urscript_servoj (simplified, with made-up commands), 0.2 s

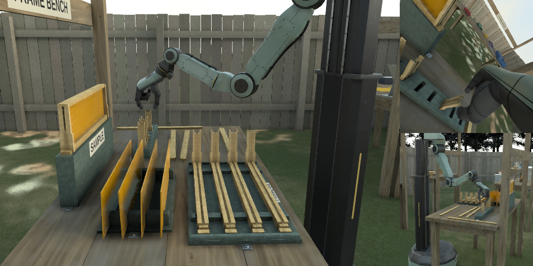R joints 41 28 87 5 -76 -29, 605 -428 152, -6 -23 -97, 96 -27 0, 26, tips 20 25 149, 20 87 150, 8 53 90, -13 48 80. Torso joints 705. Base. Camera 851 1151 440, -29 -92 -26, -95 30 0
servoj([0.7124, 0.4893, 1.5161, 0.0831, -1.3249, -0.5138])
rq_move(198)
set_thumb([0.020, 0.025, 0.149])
set_index([0.020, 0.087, 0.150])
set_middle([0.008, 0.053, 0.090])
set_ring([-0.013, 0.048, 0.080])
set_torso([0.705])
set_base([0.000, 0.000, 0.0000])

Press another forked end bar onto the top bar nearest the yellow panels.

servoj([0.7148, 0.4789, 1.4862, 0.0914, -1.2857, -0.5280])
rq_move(210)
set_thumb([0.020, 0.028, 0.149])
set_index([0.020, 0.081, 0.150])
set_middle([0.008, 0.053, 0.089])
set_ring([-0.013, 0.048, 0.079])
set_base([0.000, 0.000, 0.0002])
